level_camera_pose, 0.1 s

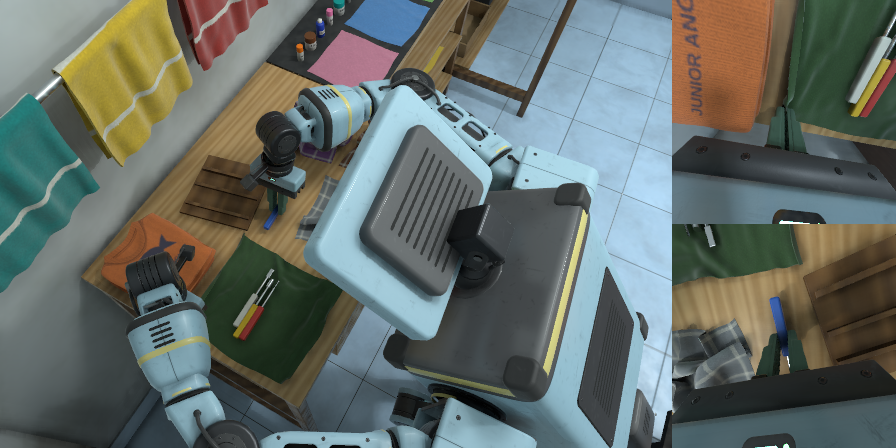R -150 985 582, -11 97 -23, -90 1 45, 12. L -317 978 323, 0 100 1, 87 1 -50, 2. Base. Camera 1811, -1 88 48, 100 2 0
R462746395489597477410501545012 L421744331500600501587501450002 B500500500

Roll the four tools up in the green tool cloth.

R463741395489597477410501545010 L421744331500600501587501451004
